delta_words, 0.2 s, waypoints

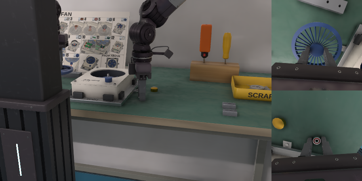R 21 324 946, 0 100 0, 10 0 -100, 26. L -314 260 1112, 0 100 0, 100 0 -7, 37. Base. Camera 337, 0 31 95, 100 0 0

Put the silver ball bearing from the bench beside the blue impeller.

R right 0 tipaway 0 close 26 L right 0 tipaway 0 close 10 B500500500
